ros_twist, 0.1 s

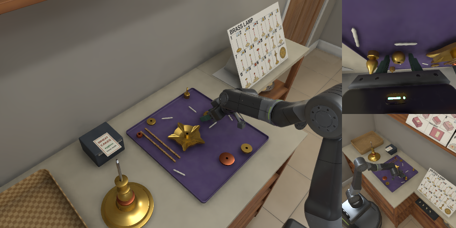R 626 -218 23, 62 -2 -79, 4 100 0, 53. Base. Camera 265 489 835, 43 -54 -72, -78 -63 1

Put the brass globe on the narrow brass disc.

twist: {linear: {x: 0.000, y: 0.000, z: 0.000}, angular: {x: 0.00, y: 0.00, z: 0.00}}
gripper: {position: 0.013}
cmd_vel: {linear: {x: 0.000, y: 0.000}, angular: {z: 0.00}}
